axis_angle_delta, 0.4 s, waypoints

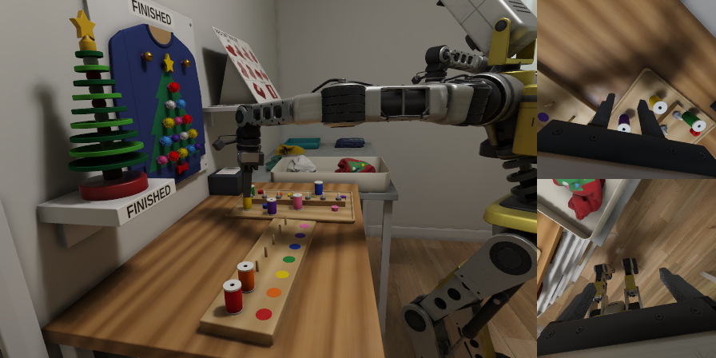R 307 -151 245, 0 0 -100, 0 -100 0, 110. L 446 575 91, 4 11 -99, 91 -42 -1, 40. Base. Camera -279 989 356, 80 -54 -27, -58 -82 -5

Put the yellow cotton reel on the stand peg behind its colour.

right position: 0.0 0.0 0.0
left position: 6.0 -3.7 -1.5; rotation: -0.04 -0.42 -0.91 1.2
base: 0.0 0.0 0.0
